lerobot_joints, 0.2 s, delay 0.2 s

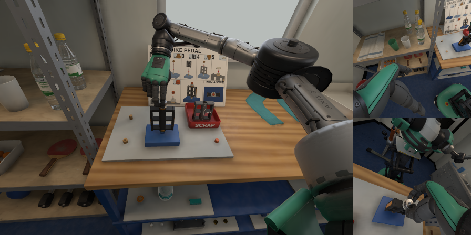R joints 111 35 -98 60 134 -110 -111, 518 -205 1028, -1 0 -100, -80 60 1, 23, tips 15 25 125, 24 65 125, 6 63 125, -10 40 66, -21 39 60. L joints 92 71 -34 96 103 -115 32, 401 346 1209, -31 -29 -91, -95 13 29, 96, tips 15 12 123, 21 -106 124, 4 -106 125, -13 -107 122, -28 -104 102. Torso joints 228. Base. Head -28 32. Camera 143 -42 1290, 67 -40 -63, -47 -88 7
{"right_j1.pos": 110.6, "right_j2.pos": 35.1, "right_j3.pos": -98.5, "right_j4.pos": 59.9, "right_j5.pos": 133.9, "right_j6.pos": -110.3, "right_j7.pos": -111.0, "right_grip.pos": 24, "right_thumb_x.pos": 14.9, "right_thumb_y.pos": 25.4, "right_thumb_z.pos": 124.7, "right_index_x.pos": 23.8, "right_index_y.pos": 64.6, "right_index_z.pos": 125.5, "right_middle_x.pos": 6.4, "right_middle_y.pos": 63.0, "right_middle_z.pos": 124.9, "right_ring_x.pos": -9.7, "right_ring_y.pos": 40.3, "right_ring_z.pos": 66.0, "right_little_x.pos": -21.3, "right_little_y.pos": 39.1, "right_little_z.pos": 59.6, "left_j1.pos": 92.3, "left_j2.pos": 71.4, "left_j3.pos": -34.2, "left_j4.pos": 96.0, "left_j5.pos": 102.8, "left_j6.pos": -114.7, "left_j7.pos": 32.1, "left_grip.pos": 100, "left_thumb_x.pos": 15.0, "left_thumb_y.pos": 12.0, "left_thumb_z.pos": 123.1, "left_index_x.pos": 21.1, "left_index_y.pos": -105.7, "left_index_z.pos": 124.2, "left_middle_x.pos": 4.0, "left_middle_y.pos": -106.2, "left_middle_z.pos": 125.3, "left_ring_x.pos": -12.5, "left_ring_y.pos": -106.9, "left_ring_z.pos": 121.5, "left_little_x.pos": -28.1, "left_little_y.pos": -104.4, "left_little_z.pos": 102.2, "t1.pos": 227.9, "forward.pos": 0.0, "left.pos": 0.0, "turn_left.pos": 0.0, "pan.pos": -28.1, "tilt.pos": 31.6}

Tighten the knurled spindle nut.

{"right_j1.pos": 112.7, "right_j2.pos": 45.6, "right_j3.pos": -99.7, "right_j4.pos": 71.5, "right_j5.pos": 136.6, "right_j6.pos": -93.5, "right_j7.pos": -87.8, "right_grip.pos": 8, "right_thumb_x.pos": 14.8, "right_thumb_y.pos": 29.8, "right_thumb_z.pos": 123.7, "right_index_x.pos": 23.7, "right_index_y.pos": 62.6, "right_index_z.pos": 125.4, "right_middle_x.pos": 6.4, "right_middle_y.pos": 59.5, "right_middle_z.pos": 125.1, "right_ring_x.pos": -9.7, "right_ring_y.pos": 40.3, "right_ring_z.pos": 65.4, "right_little_x.pos": -20.7, "right_little_y.pos": 38.9, "right_little_z.pos": 59.0, "left_j1.pos": 92.4, "left_j2.pos": 71.3, "left_j3.pos": -34.2, "left_j4.pos": 96.0, "left_j5.pos": 102.8, "left_j6.pos": -114.8, "left_j7.pos": 32.2, "left_grip.pos": 100, "left_thumb_x.pos": 15.0, "left_thumb_y.pos": 12.0, "left_thumb_z.pos": 123.1, "left_index_x.pos": 21.1, "left_index_y.pos": -105.7, "left_index_z.pos": 124.2, "left_middle_x.pos": 4.0, "left_middle_y.pos": -106.2, "left_middle_z.pos": 125.3, "left_ring_x.pos": -12.6, "left_ring_y.pos": -106.9, "left_ring_z.pos": 121.5, "left_little_x.pos": -28.2, "left_little_y.pos": -104.4, "left_little_z.pos": 102.2, "t1.pos": 227.7, "forward.pos": 0.1, "left.pos": 0.0, "turn_left.pos": 0.0, "pan.pos": -28.1, "tilt.pos": 31.6}
